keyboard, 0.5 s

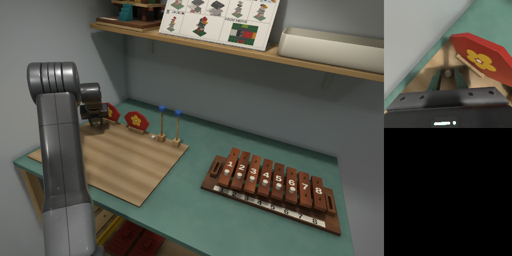R -400 579 948, -18 88 45, 93 0 36, 32. Base. Camera 606, 5 51 86, 100 -9 0

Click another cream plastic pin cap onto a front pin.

> f1 x32
